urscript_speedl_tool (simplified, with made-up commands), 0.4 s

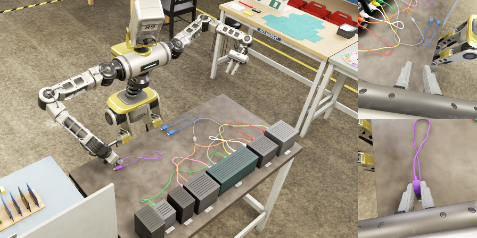R -192 1235 1112, 41 84 36, 67 -1 -74, 15. L 377 1061 1679, -43 71 -56, -79 1 62, 26. Base. Camera 1289, 5 65 76, 100 -8 0

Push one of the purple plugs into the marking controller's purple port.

right: speedl(in_tool([-0.036, -0.012, 0.056, 0.00, 0.00, 0.01]), a=5)
right: rq_move(255)
left: speedl(in_tool([0.000, 0.000, 0.000, 0.00, 0.00, 0.00]), a=5)
left: rq_move(195)
set_base([0.000, 0.000, 0.000])
